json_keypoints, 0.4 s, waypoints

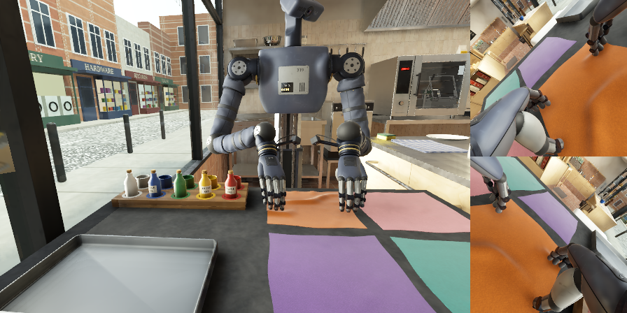R 486 -81 20, 3 1 -100, 98 19 3, 75, tips 15 4 125, 21 95 126, 4 93 125, -13 93 121, -28 95 107. L 486 115 20, 3 0 -100, -98 19 -3, 68, tips 15 -7 125, 21 -89 126, 4 -91 125, -12 -93 122, -28 -95 107. Base. Camera 1192 -116 325, -97 -12 -23, -12 99 -2
{"right": {"points": [482.8, -81.7, 140.2, 439.1, -89.7, 19.0, 532.6, -71.9, 21.5], "thumb": [15.1, 4.0, 125.2], "index": [20.6, 95.5, 126.0], "middle": [4.1, 93.1, 125.3], "ring": [-12.6, 93.4, 121.4], "little": [-27.6, 94.6, 107.0]}, "left": {"points": [482.3, 115.2, 140.2, 442.9, 123.3, 18.9, 529.1, 106.3, 21.6], "thumb": [15.4, -7.3, 124.7], "index": [20.7, -89.0, 125.7], "middle": [4.3, -91.3, 125.0], "ring": [-12.4, -92.7, 121.9], "little": [-27.9, -94.7, 107.2]}, "base": [0.0, 0.0, 0.000]}

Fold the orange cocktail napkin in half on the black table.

{"right": {"points": [482.6, -81.9, 133.5, 443.9, -88.9, 12.3, 528.0, -72.9, 14.8], "thumb": [15.0, 8.0, 124.9], "index": [20.6, 93.0, 126.1], "middle": [4.0, 90.8, 125.3], "ring": [-12.6, 91.9, 121.4], "little": [-27.6, 93.4, 107.9]}, "left": {"points": [482.2, 115.2, 134.0, 439.5, 124.1, 12.4, 533.3, 105.6, 15.8], "thumb": [15.4, -1.2, 124.2], "index": [20.7, -92.6, 124.9], "middle": [4.3, -93.1, 125.0], "ring": [-12.4, -92.4, 121.9], "little": [-28.0, -93.9, 107.9]}}
